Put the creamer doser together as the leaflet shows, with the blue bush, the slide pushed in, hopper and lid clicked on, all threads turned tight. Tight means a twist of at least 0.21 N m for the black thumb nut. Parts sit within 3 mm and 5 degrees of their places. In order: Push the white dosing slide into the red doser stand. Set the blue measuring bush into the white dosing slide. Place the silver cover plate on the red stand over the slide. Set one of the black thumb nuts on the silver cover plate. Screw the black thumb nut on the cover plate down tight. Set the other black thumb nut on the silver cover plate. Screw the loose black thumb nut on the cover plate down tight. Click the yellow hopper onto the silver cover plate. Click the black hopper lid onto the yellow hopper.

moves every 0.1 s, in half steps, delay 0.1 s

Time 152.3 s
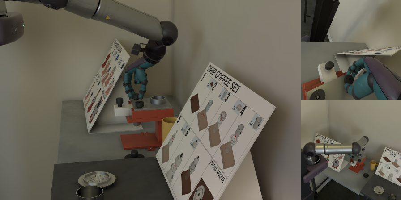C515 R489594615500600500431500573019t514529623i524563624m506563624r490540564l479539557e436507566

R496498501502644500500t506530488m499485494r500500497l501501498
R496498501502646500500t506527490i498489496m499487495r500500497l500500498
R496498503502646498500t505522492i498491497m499490496r500500497l500500498
R496498503502642498500t505519494i498493498m500491497l500500498
R495500505502638498500t504515496i499494499m500493498r500501498l500501498
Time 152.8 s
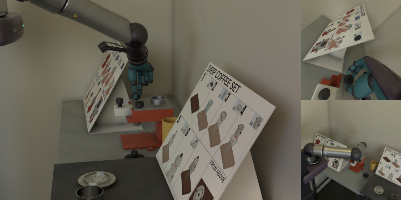C515 R489594615499600499522502598019t514529623i524563624m506563624r490540559l479540554e419499551

R495500507504630499500t504514496i499495499
R495500505504624499500t504513497m500494498l500501499
R496498503502622498500t505512497i499498499m500495499r499501499l500501499
R498496498498624498500t506515496i500498499m500494498e601394748
R497494496495624497500t507517495i500497499m500492498r499501499
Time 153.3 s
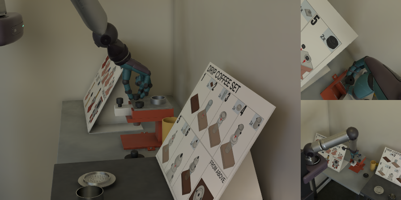C515 R489594616498600502590501543020t512528624i523562624m506564624r490541557l478541551e432465575

R497494496494616497500t507521494i499494499m500490497r500502499
R498496498494602499500t507522493i499493498m500489496
R498496500496572499500t505520494
Rt503518494m500490496
Rt502516495i499493498m500491497
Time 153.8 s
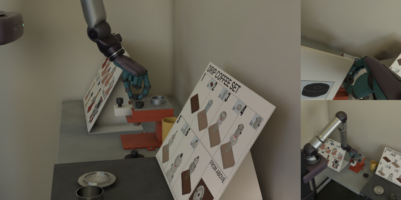C515 R489594615500600501595500470019t516530624i524564625m506564625r490543556l478542551e443456615

Rt502514496m500492497
Rt502513496i499494498
Rt502512497i499495499m500493498
R498496500500496500500t501506499i499497500m500496499
R498498500500492500500t500501500i500499500m500499500
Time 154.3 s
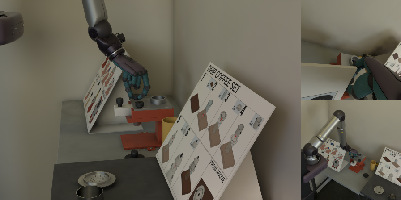C515 R489594615500600500593500463020t516529624i524564625m506564625r490543556l478542551e444456619

R498498500500474500500t500498500i500502500m500502500
R498498500500448500500t500497500i500504500m500504500
R498498500500420500500
R496500501502400500500
R496500499502388500500t500499500m500501500r500499502l500499501
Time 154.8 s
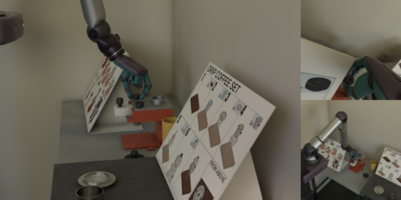C515 R489594616500600500599500486027t516526624i524568625m506568625r490543556l478542551e442456609

R496500499502386500500t500499500i500501500r500498506l501498505
R497498494502388500500m501501500r500499505l500499504
R501496490500390498500l500499503e371670255
R506492483499388494500r500498503l501498503e373706296
R507490481501384494500r500498503e402706364
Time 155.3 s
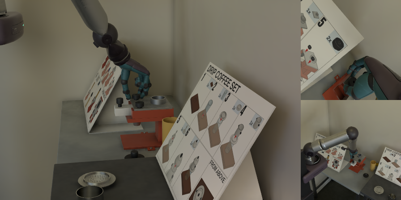C515 R487595618497600500580502560029t516525624i524569625m506568625r490542561l478540555e428471566

R504490487503374495500r500499503l501499502
R501492494504366499500l500500501
R498494498504358501500r500500502
R496496501504354501500l500501501
R496498503502354502500r500500501e596540583
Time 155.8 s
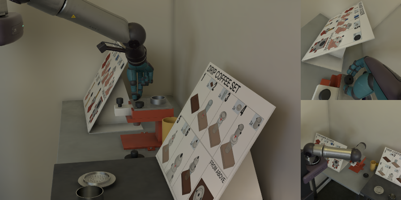C515 R489594615500600498505502600030t516525624i524569625m507569625r490540565l479538558e420504551

R497498505502356502500l500501501
R497498505500370502500l500500501
R499498504501390504500e572506585
R498496502500426502500
hold
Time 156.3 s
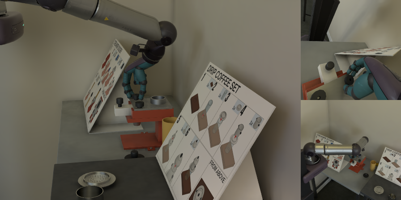C515 R489594615501600500422501562030t516525624i524569625m507569625r490540566l479539560e438509568

hold
hold
hold
hold
Rt499505500i500495500m500495500
R498498500498504500500
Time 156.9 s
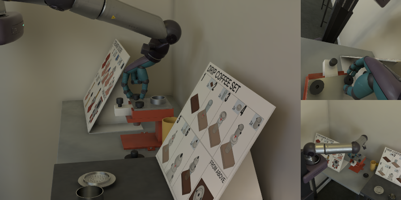C515 R489593615500600501412500548030t516525624i524569626m507569625r490540566l479539560e441509571

R498498500500508500500t500501500i500499500m500499500
R498498502500514500500t501508498i499497499m500498499r500501499l500500499
R498498502500536500500t501516495i499494498m499494497r500500497l501500497
R498498500500564500500t502523493i499490497m499490496
R496498501500598500500t503524491i499489496m499491496r500500497l501501497e438502430
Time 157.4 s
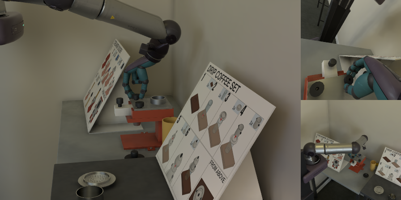C515 R489594615500600500416500555022t515528624i524565625m506565625r490540565l479539558e440509570

R496498501500622500500t503526491i498487496m500489496r500500497l501500497
R496498503502636500500t503525491r500500497l500500498
R496498503502644500500t503524492i498489497r500500497l500500498e397476413
R498498502502646500500t503522493i498490497m500491497r500500497l500500498
R498498502502646500500t503518495i498492498m500493498l500501498
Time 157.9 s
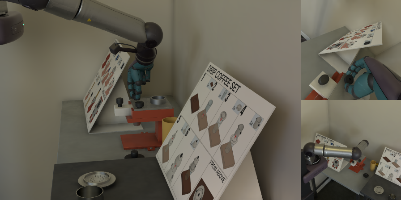C515 R489594615500600499481501598019t514529624i524564625m506564624r490540560l479539554e425507555

R498498502502638498500t503515495i499493498m500494498r500501498l500501498
R497500505502628498500t502513496i499494498m500495498
R495500507504618497500t501512497i499495499m500496499l500501499
R495498507504610497500t501512497m500497499r499501499e606306677
R496498503502608498500t504517495i499495498m500495498l500501499
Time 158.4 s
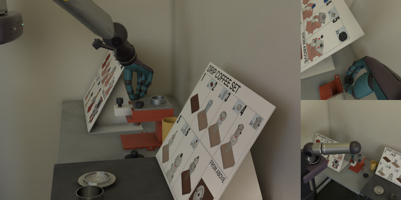C515 R489594615499600499569502573020t514528624i524563625m506564624r491541557l479541552e421481556

R498498500500612498500r499501499
R501496496496618499500t508517495i499497499r500502499
R501494494496618499500t507520494i499495499m499490497
R499494496494612499500t507524492i499492498m499488496e543474706
R500496498496590499500t504523492i499490497
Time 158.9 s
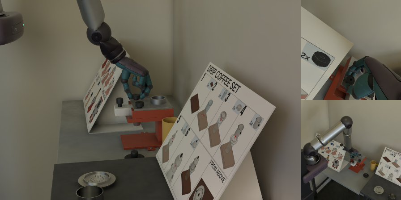C515 R489594616499600502600501503020t515529624i523563625m506565624r490543556l478542551e441457599

R498496500496556499500t502521493i499491497m500489496
R498496500498528500500t501519494i498492498m500490497
Rt500515495i498494498m500493497
Rt500509498i499497499m500496499
Rt499507498
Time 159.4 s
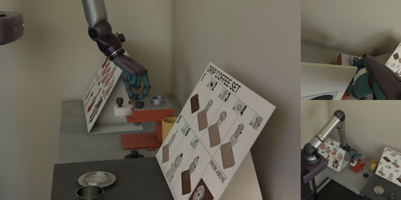C515 R489594616500600501593500463020t517530624i523563625m506565625r490543556l478542551e444456619

Rt499506498i500498499m500497499
R498498498500494500500t500503500i500499500m500499500
R498498498500486500500t501500500i500501500m500501500
R498498498500462500500t500498500i500503500m500503500
R498498498500438500500t500497500i499504500m500504500
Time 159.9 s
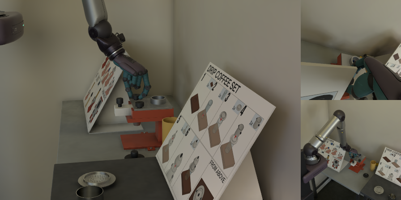C515 R489594616500600500594500465023t517528625i524565625m506566625r490543556l478542551e443456618

R498500500500412500500
R496500501502394500500t500499500i500501500m500501500
R496500501502386500500t499499500i500501500r500499504l500499503
R496498499502388500500t499499500
R497498494500392498500i500501500r500498507l501498506
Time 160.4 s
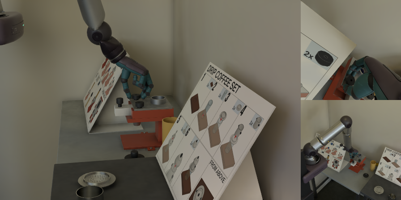C515 R488594617499600500597501523029t517525624i523568625m506570625r490543557l478541551e438459591

R501496490499392496500t499499500e371684268
R506492483499388496500r500501503l500500503e377710313
R506490483501380496500r500500502l500500502e415708383
R505490489504370497500l500500502
R501492496506362499500r500499502
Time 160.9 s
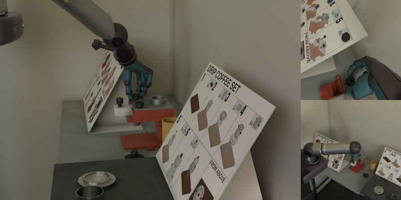C515 R488594616499600498553502585030t515524624i523569625m506569625r490542564l478540558e418490551

R498496500504358501500
R496496503504356501500
R496498503502354502500e597534587
R496496503502360502500
R497496505500374502500
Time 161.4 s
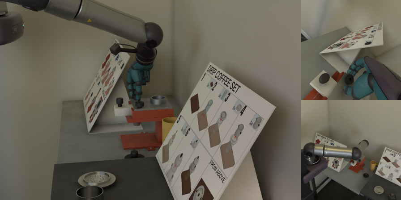C515 R489594615501600499459501591030t515524624i523569625m506569625r490541566l478539559e429508558

R499496504501400504500
R498496502498436502500
hold
R498498500
hold
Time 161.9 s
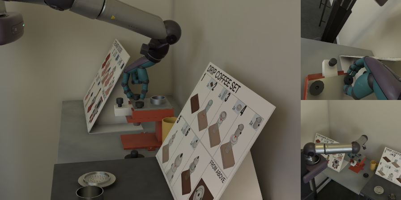C515 R489593615500600500413500549030t515524624i523569625m506569625r490541566l478539559e440509571

hold
R498500502500502500500t500504500i500497500m500496500
R498500502500504500500t500505500i500496500m500495500
R498498500500508500500i500496500
R498498500500514500500t500504499i500499500m500499499
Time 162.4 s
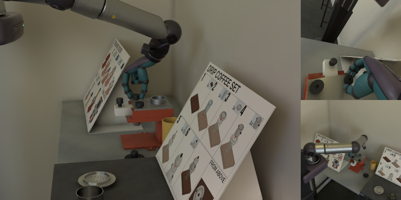C515 R489594615500600500413500549024t515527625i523566625m506566625r490541566l478539559e441509572

R496498501500536500500t501515495i499495498m500494497r500500498l501500499e480510474
R496498501500564500500t502525491i499490497m500489495r500500497l501500497
R496498501500598500500t503526490i499489496
R496498501500622500500t504527489i499489496m499489495r500500497l500500497e417498415
R496498503502638500500t505527490r500500497
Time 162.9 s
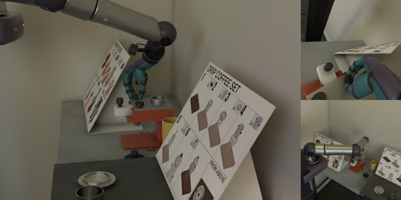C515 R489594615500600499438501578019t514530624i524564624m507564624r490541563l479540556e436509565

R496498503502644500500t505525491i498490497m499489496l500500498
R496496503502646500500t505524491i498491497m500490496r500500497l501501498e405454426
R496496503502644498500t504522492i498492498m500491497l501501498
R497498505502636498500t504521493m500492497r500501497l500501498
R497498506504626497500t503519494i499492498l500500498
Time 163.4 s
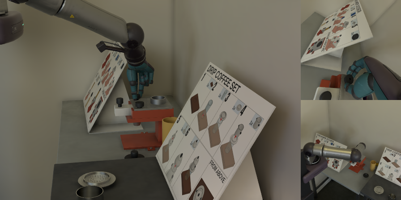C515 R489594615499600498531502595020t515530624i523565624m506564624r490541559l479540553e418502550

R495500509504616497500t503518494i499492498m500493498l500501498
R495500509504610497500i499493498m500494498r499501499l500501499e610300679
R497498505502606498500t505518495i499495499e618330724
R498496500500610498500i500497499r499501499
R500494498498616498500t506518495r500501499
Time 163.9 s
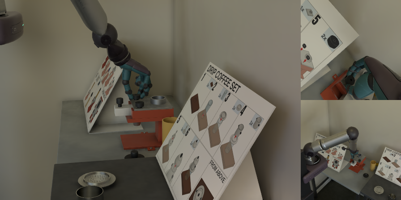C515 R488594616498600502590501545020t511529624i523562624m506564624r490542556l478542551e430468571

R500496498496616499500i500496499
R500496498496612499500e545472708
R500496498496596499500t505518495i499494498m500491497
R498496500496564499500
Rt504519495i498492498m500490497
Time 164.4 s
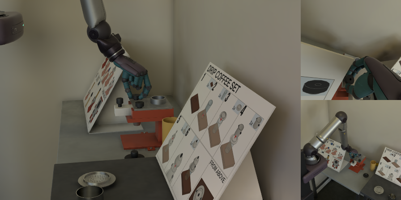C515 R489594616500600502596501472020t512530624i524563624m506565624r490543556l478542551e443456612

hold
hold
Rt503516495i499492498m500491497
Rt503513497i499495499m500493498
R498498500500496500500t501506498i500498499m500497499
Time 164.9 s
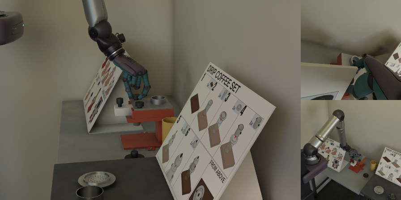C515 R489594616500600500593500463020t512530624i524564625m507565625r490543556l478542551e444456621

R498498500500490500500t500499500i500501500m500501500
R498498500500468500500t500498500i500503500m500502500
R498498498500442500500t500496500i500504500m500504500
R498500500500416500500
R498500498502398500500t500498500i500501500
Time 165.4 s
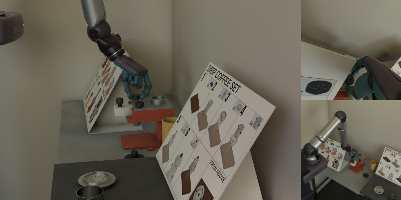C515 R489594616500600500599500483027t512526624i524568625m506569625r490543556l478542551e443456614

R498498498502388500500t502498500m500499500r500500503l500499501
R497498496502390500500i500501500m500499500r500499504l501498505
R497498494502394498500t502499500r500498507l500499504
R501496490499396496500r500499504l500499503e371670257
R506492485499394494500t501500500m500501500r500501503l500500502e373706298
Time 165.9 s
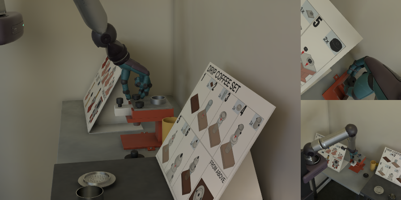C515 R487595618498600500584502555030t514524624i524569625m506568625r490541562l478540555e433465576

R506490483501390496500r500500502e405710366
R505490489504378497500r500499503l500500502
R501492494504368499500
R498496498504360499500l500500502
R496498503504356501500r500500501e582568563
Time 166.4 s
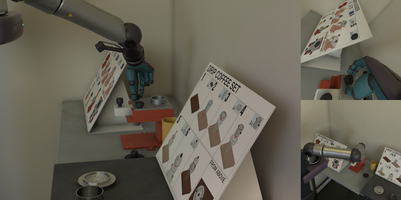C515 R489594615500600498516502599031t515524624i524569625m506570625r490540565l478540558e417501550

R496498503502354502500
R497498505503356504500
R499496504500368502500l501499501e590510594
R499496504500388502500
R498496502498422502500
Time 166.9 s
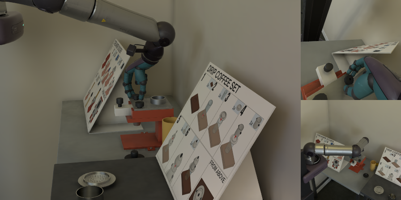C515 R489594615501600500427501569031t515524624i524569625m506570625r490540566l479539559e434510564

hold
hold
hold
hold
hold
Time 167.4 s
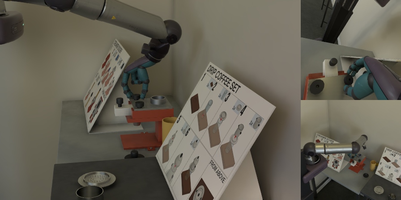C515 R489594615500600500412500548031t515524624i524569625m506570625r490540566l479539560e441510572

R498500502500502500500t500505500i500496500m500496500
R496500503500504500500
R496500501500508500500i500496500m500495500
R496498501500514500500t501503499i499500500m500499500
R498498500500536500500t502514496i499496499m500496498r500500497l500500498
R498498500500564500500t503523492i499491497m499492496
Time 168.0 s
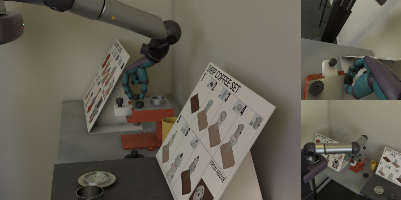C515 R489594615500600500414500551024t514526624i524566625m506565625r490540566l479539560e440510571

R496500501500596500500t503526491i499489497m499490496r500500497l501500497e440506432
R496498501502622500500t504528490i499488496m499489496r500500497l501501497
R494498501502638500500t505530488i498486495m500488495r500500497
R496498501502644500500t506530488i498487495m500489495r500500497l500500498e395476412
R496498503502646500500t506526490i498489496m500491496r500500497l500500498
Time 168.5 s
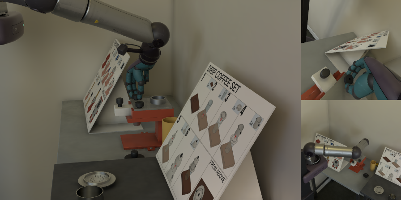C515 R489594615500600499462501592019t512530623i524564624m506563624r490540561l479540556e428509558

R496498503502644498500t507523492i498491497m500492497l500500498
R495498505502634498500t506520493i498491497m500493497r500501497l500501498
R495500507502624498500t505519494i498492498m500494498l500501498
R493500509504614499500t504518494i499492498m500495498
R493500509504606499500r499501499l500501499e607302671
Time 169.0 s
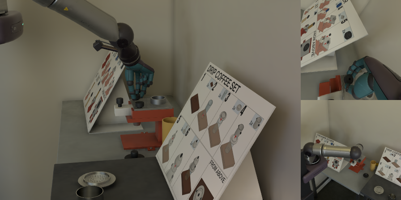C515 R489594615499600498554502584020t514529624i523565624m506563624r490541557l479540552e418491551

R495498507504602497500t506518494i499494498l500501499e615332714
R498496502500606498500t507520494r500501499
R500494498498612498500t508523493i499495499m500491498r500502499e588414736
R500494498496616499500t509526491i499492498m500489497
R500494498494612497500t509526490i499491497m500488496
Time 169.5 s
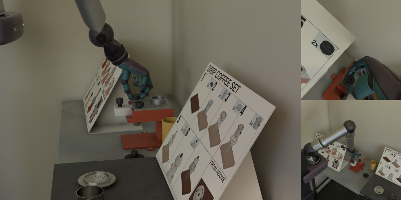C515 R488594616498600502597501525020t512529623i523563624m506565624r490542556l478542551e438460588

R500496500494600499500t507524491m500489496
R498496500496570499500t505522492i499491497m500490496
Rt504520493i499492497m500491496
Rt504519494i499492498m500492497
Rt504518494
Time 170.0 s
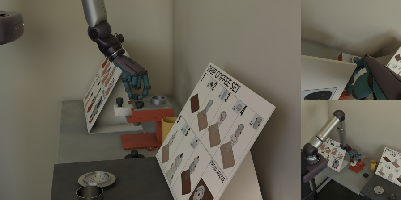C515 R488594615500600501594500465019t515530623i523564624m506565624r490543556l478542551e444456620

hold
R500496502t502511497i499495499m500495499
Rt502510497
R500496502500498500500t501506498i499498499m500497499
R498498500500492500500t500501500i500500499m500500499
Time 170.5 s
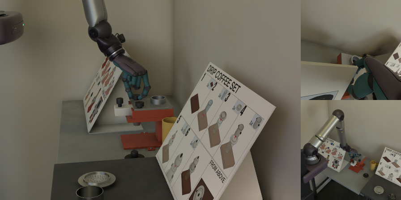C515 R489594615500600500593500463021t516529624i524565625m506565625r490543556l478542551e444456622

R498498500500474500500t500499500i500502500m500502500
R498498500500448500500t500498500i500503500m500503500
R498498500500422500500e480508359
R498500500502400500500i500501500
R498498498502390500500t500498500m500499500r500499502l500499501
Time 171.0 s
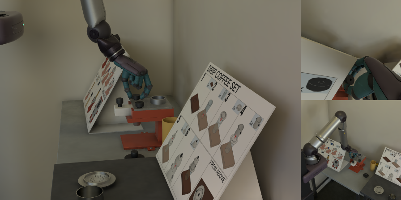C515 R489594616499600500599500486026t515527624i523568625m506568625r490543556l478542551e443456611

R495498497502390500500t500498500i500501500m500500501r500500503
R495498495502394498500r500500504l501498505
R499498490502398498500i500501501r500500504e375656255
R504494485499396496500t500499501m500501500r500496504e367704282
R506492485501392496500r500497504l500500502e389718344
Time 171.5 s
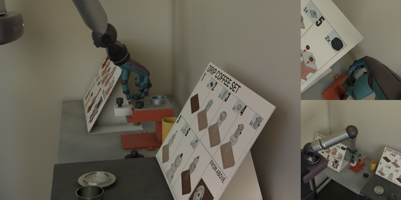C515 R488595618498600500582502558028t515525624i523569625m506568625r490543560l479539555e429470568

R506492487503382495500m501503501l500500502e435700412
R503492492504372497500r500500502e489658477
R499494496504362499500m501500500l500500502e538614523
R496496501504358501500r500500501
R496498503502354502500r500500501
